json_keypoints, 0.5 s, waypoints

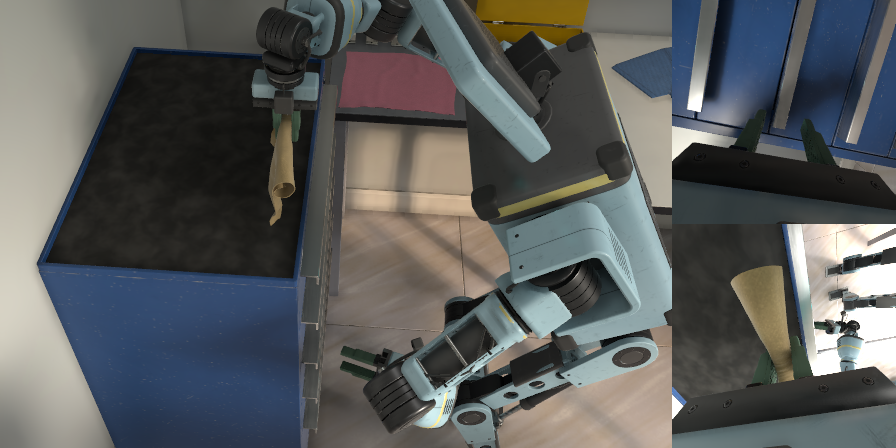R 540 -29 1101, 0 0 -100, -100 -1 0, 19. L 404 141 623, 95 -30 -1, -1 -1 -100, 50. Base. Camera 406 990 1961, 3 -68 -73, -100 -6 3
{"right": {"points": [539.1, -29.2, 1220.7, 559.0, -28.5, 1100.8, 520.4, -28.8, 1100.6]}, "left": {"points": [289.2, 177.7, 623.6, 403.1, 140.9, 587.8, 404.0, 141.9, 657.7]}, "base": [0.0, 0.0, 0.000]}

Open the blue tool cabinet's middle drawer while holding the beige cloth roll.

{"right": {"points": [539.3, -29.1, 1221.0, 554.9, -28.4, 1101.1, 524.9, -28.7, 1100.9]}, "left": {"points": [294.3, 180.7, 616.6, 408.0, 141.4, 582.9, 407.1, 140.9, 652.8]}}
